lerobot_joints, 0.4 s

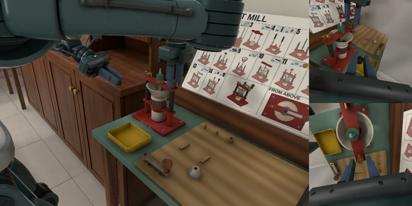R joints 85 40 -91 91 -94 87 -35, 502 -193 184, 0 -2 -100, 100 -6 0, 30. L joints 46 42 -76 121 -130 26 5, 386 -39 179, 28 -86 -42, -95 -32 1, 17. Torso joints 462. Base. Camera -46 -604 466, 66 59 -47, 68 -73 3
{"right_j1.pos": 85.0, "right_j2.pos": 39.8, "right_j3.pos": -91.0, "right_j4.pos": 91.2, "right_j5.pos": -94.5, "right_j6.pos": 86.6, "right_j7.pos": -35.0, "right_grip.pos": 27, "left_j1.pos": 45.9, "left_j2.pos": 42.2, "left_j3.pos": -75.8, "left_j4.pos": 120.5, "left_j5.pos": -129.9, "left_j6.pos": 26.5, "left_j7.pos": 4.9, "left_grip.pos": 15, "t1.pos": 462.2, "forward.pos": 0.0, "left.pos": 0.0, "turn_left.pos": 0.0}

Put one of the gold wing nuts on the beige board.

{"right_j1.pos": 86.1, "right_j2.pos": 38.8, "right_j3.pos": -92.7, "right_j4.pos": 90.9, "right_j5.pos": -93.7, "right_j6.pos": 85.6, "right_j7.pos": -34.3, "right_grip.pos": 27, "left_j1.pos": 45.9, "left_j2.pos": 42.3, "left_j3.pos": -75.8, "left_j4.pos": 120.6, "left_j5.pos": -129.8, "left_j6.pos": 26.5, "left_j7.pos": 4.9, "left_grip.pos": 0, "t1.pos": 461.7, "forward.pos": 0.0, "left.pos": 0.1, "turn_left.pos": 0.0}
